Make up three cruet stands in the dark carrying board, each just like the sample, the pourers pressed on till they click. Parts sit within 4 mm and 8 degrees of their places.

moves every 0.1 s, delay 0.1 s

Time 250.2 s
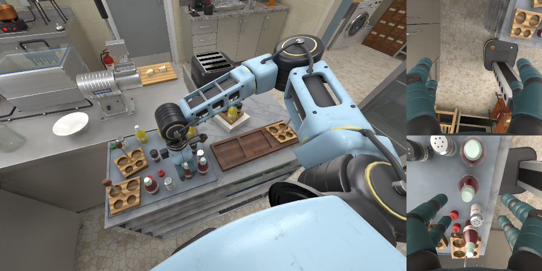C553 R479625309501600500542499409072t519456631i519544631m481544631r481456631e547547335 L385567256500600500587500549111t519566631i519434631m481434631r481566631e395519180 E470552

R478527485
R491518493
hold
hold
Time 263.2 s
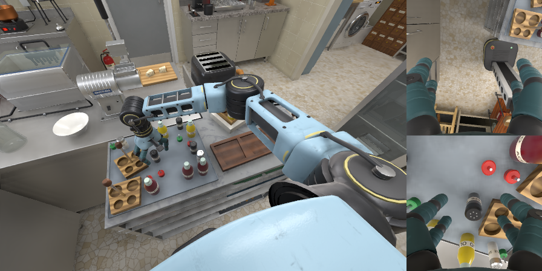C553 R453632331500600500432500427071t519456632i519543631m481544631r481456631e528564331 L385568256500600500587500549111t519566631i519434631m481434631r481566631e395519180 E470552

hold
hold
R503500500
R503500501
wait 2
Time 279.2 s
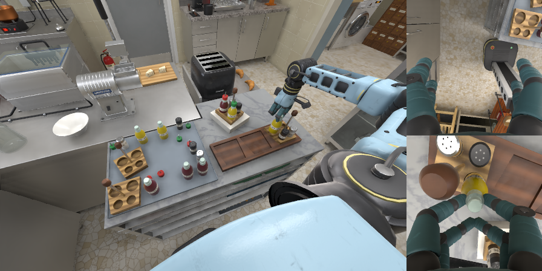C553 R586626376500600500423500436017t519484631i519518631m481505626r481495626e607555303 L384568256500600500587500549111t519566631i519434631m481434631r481566631e394519180 E470552

R500506498
R500506498
R500504499
hold
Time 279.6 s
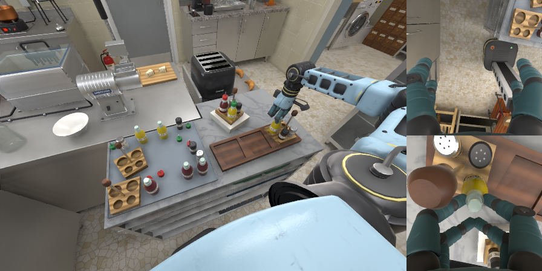C553 R587628375500600500423500436017t519484631i519518631m481505626r481495626e607556303 L384568256500600500587500549111t519566631i519434631m481434631r481566631e394519180 E470552

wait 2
Rt500517492i500472486m500485492r500515492
R499498498t500507497i500488495m500494497r500506497
R499497498t500499500i500501500m500501500r500499500
R499494498t500497500i500503500m500503500r500497500
R499486498t500496500i500504500m500504500r500496500
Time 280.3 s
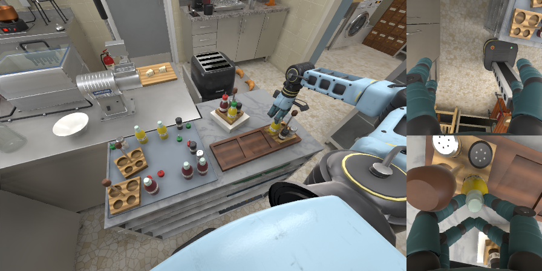C553 R586629375500600500423500436019t519483631i519519631m481506626r481494626e607556304 L384568256500600500587500549111t519566631i519434631m481434631r481566631e394519180 E470552

R497475497t500486500i500514500m500517503r500483503
R485462490500499500500t500477500i500521500m500528504r500472504
R471453482t500481500i500517500m500527504r500473504
R452457472500496500500t500490500m500519502r500480502
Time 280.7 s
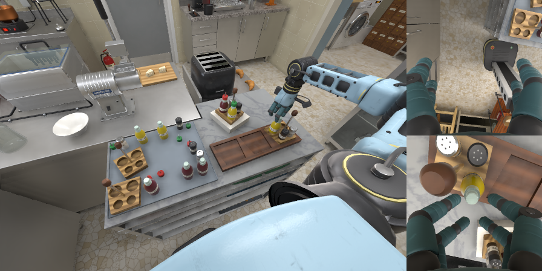C553 R585622375500600500423500436043t519470631i519530631m481520629r481481629e608555302 L384568256500600500587500549111t519566631i519434631m481434631r481566631e394519180 E470552

R438466465500494500500m500510501
R428481459499492500500m500505500
R424492457499492500500m500503500r500497500
R423501456499491501500
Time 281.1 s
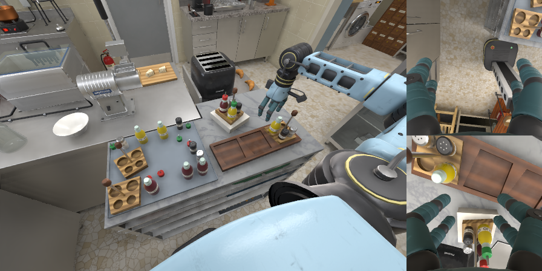C553 R568610366500600501427501432063t519460631i519540631m481538631r481462631e609554301 L384568256500600500587500549111t519566631i519434631m481434631r481566631e395519180 E470552

R423506456499491501500
R423508456499491501500
R423510455499491501500e471502535 Le500500500
R423511455499491501500e464500539
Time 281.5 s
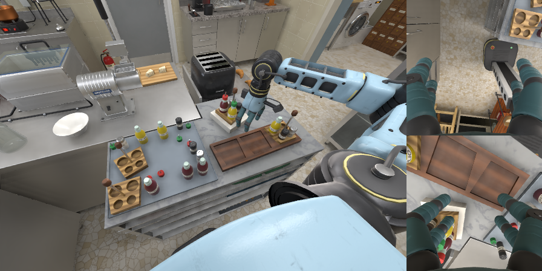C553 R543611352501600501434501425063t519460631i519540631m481540631r481460631e605555307 L384568256500600500587500549111t519566631i519434631m481434631r481566631e395519180 E470552

R423510455499491501500
R423510456499491501500
R423511455499491501500
R423512455500491501500
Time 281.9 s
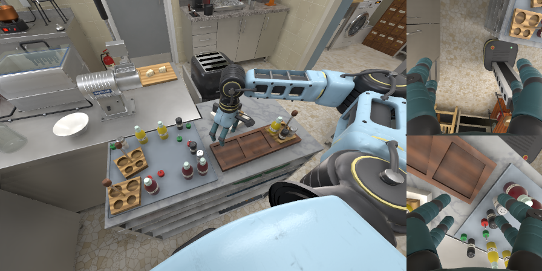C553 R518615339501600500441501419063t519460631i519540631m481540631r481460631e592555321 L385568256500600500587500549111t519566631i519434631m481434631r481566631e395519180 E470552

R424512455500491501500e425505533
R429510459500492501500
R438510463499493501500
R456512473
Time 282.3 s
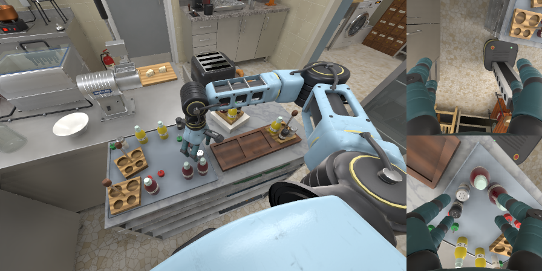C553 R493618325501600501449501414063t519460631i519540631m481540631r481460631e569557332 L385568256500600500587500549111t519566631i519434631m481434631r481566631e395519180 E470552

R474514483500497501500
R489512492
hold
hold
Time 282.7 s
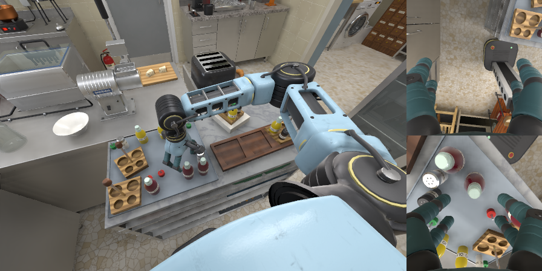C553 R482622318501600500453501412063t519460631i519540631m481540631r481460631e556559335 L385568256500600500587500549111t519566631i519434631m481434631r481566631e396519180 E470552

hold
hold
hold
hold
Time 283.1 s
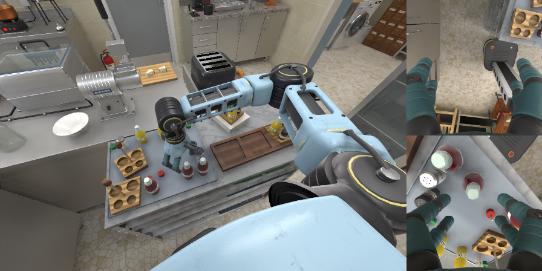C553 R481623318500600500453501412063t519460631i519540631m481540631r481460631e555559335 L385567256500600500587500549111t519566631i519434631m481434631r481566631e395519180 E470552

R502500500
R503500500
hold
hold
hold
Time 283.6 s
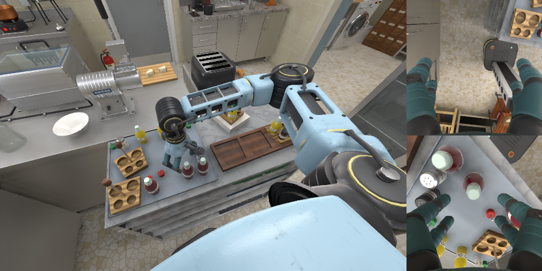C553 R481623318500600500453500412063t519460631i519540631m481540631r481460631e556559335 L385567256500600500587500549111t519566631i519434631m481434631r481566631e395519180 E470552

R502511500t500506500i500494500m500494500r500506500
R502521500t500512500i500488500m500488500r500512500
R502525500t500512500i500488500m500488500r500512500
R502521500t500512500i500488500m500488500r500512500
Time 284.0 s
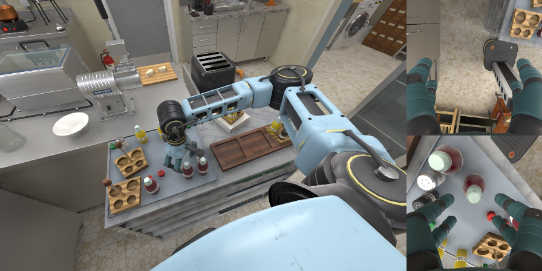C553 R482628318500600500453500412045t519470631i519531631m481531631r481469631e556562335 L385567256500600500587500549111t519566631i519434631m481434631r481566631e395519180 E470552

R501512500t500512500i500488500m500488500r500512500
Rt500512500i500488500m500488500r500512500
Rt500503500i500497500m500497500r500503500
Rt500506498i500490497m500490497r500510497
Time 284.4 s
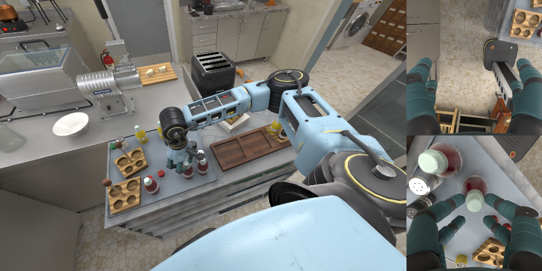C553 R482631319500600500453500412022t519482631i519520631m481520631r481480631e555563334 L385567256500600500587500549111t519566631i519434631m481434631r481566631e395519180 E470552

Rt500513495i500480492m500480492r500520492
R501498499t500521491i500469485m500469485r500531485
R501489499t500520491i500470485
R502475499t500521490i500469484m500483490r500517490
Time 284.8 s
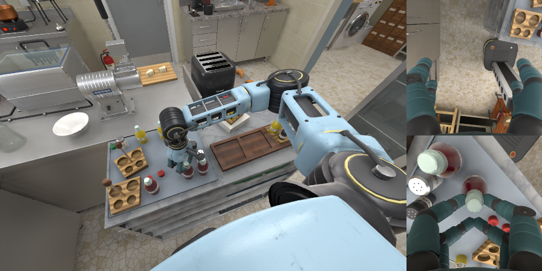C553 R482631318500600500453500412017t519484630i519517630m481505626r481494626e555563334 L385567256500600500587500549111t519566631i519434631m481434631r481566631e395519180 E470552

R503454501t500520491
R507436503499500500500e509471501
R517425509499501500500
R528423516499503500500
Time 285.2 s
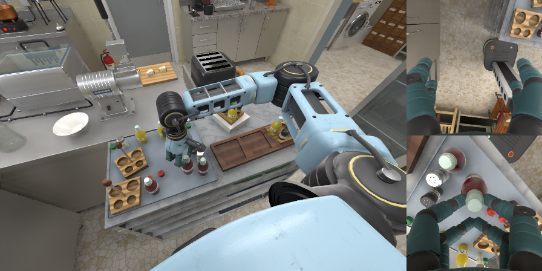C553 R483616319500600500453500412017t519484630i519517630m481505626r481495626e557558335 L385568256500600500587500549111t519566631i519434631m481434631r481566631e395519180 E470552

R541430527500511500500
R550440537500521500500
R556453548500529499500
R558464555499534499500
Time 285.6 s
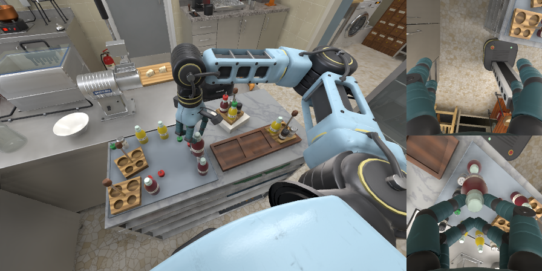C553 R497593330499600500438500421017t519484630i519517630m481505626r481495626e574549331 L385568256500600500587500549111t519566631i519434631m481434631r481566631e395520180 E470552

R559474562499535499500
R558481565500536499500
R558487567500536499500
R558491568501537499500
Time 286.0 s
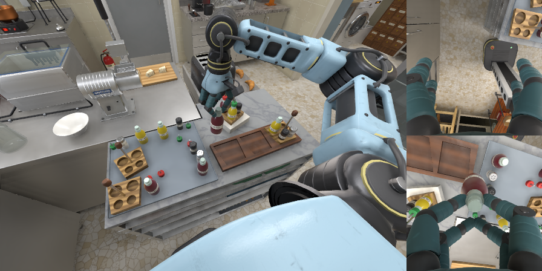C553 R513586348499600499415499447017t519484630i519517630m481505626r481495626e584548326 L385568256500600500587500549111t519566631i519434631m481434631r481566631e395519180 E470552

R559494568501537499500
R561497566501537499500e508497494
R564499563501536499500
R567500559501536499500
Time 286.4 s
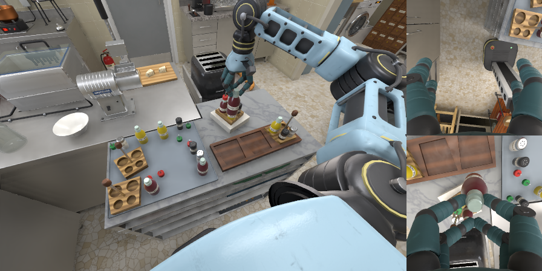C553 R532584370499600499401499485017t519484630i519517630m481505626r481495626e589549322 L385567256500600500587500549111t519566631i519434631m481434631r481566631e395519180 E470552

R572501552501536499500
R577501545501537499500
R582502533501537499500
R586501522501537499500
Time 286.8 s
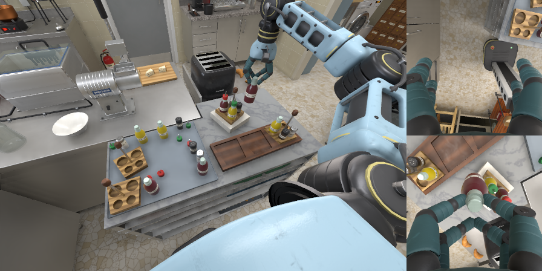C553 R555584387499600499403499525017t519484630i519517630m481505626r481495626e590548321 L385567256500600500587500549111t519566631i519434631m481434631r481566631e395519180 E470552

R589501508501537499500
R590501496501537499500
R588503484500536499500
R584506476500535499500
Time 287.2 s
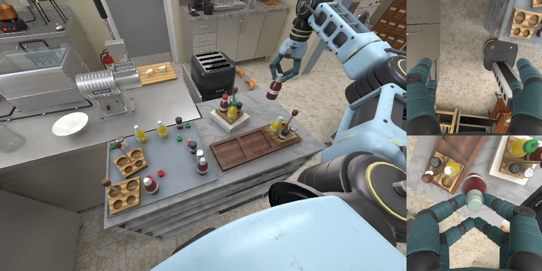C553 R583585390499600500421499562017t519484630i519517630m481505626r481495626e595549317 L385567256500600500587500549111t519566631i519434631m481434631r481566631e395519180 E470552

R573516473500529499500
R558529474500521499500
R536549482500512499500
R518566490
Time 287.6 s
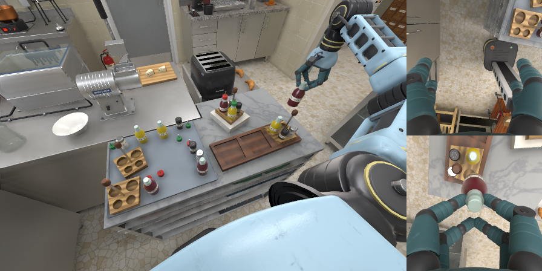C553 R606591382499600500444499583017t519484630i519517630m481505626r481495626e604552308 L384567256500600500587500549111t519566631i519434631m481434631r481566631e394519180 E470552

R505572496
R501569498
R499554498
R500538497
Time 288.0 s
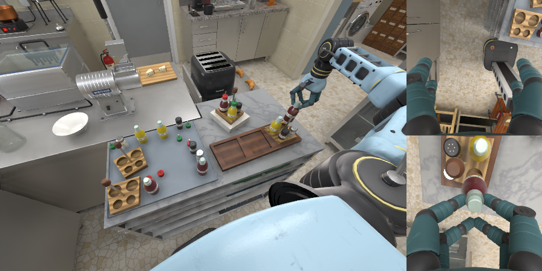C553 R609614381500600500447500585017t519484630i519517630m481505626r481495626e606555304 L384567256500600500587500549111t519566631i519434631m481434631r481566631e395519180 E470552

R499520497
hold
hold
hold
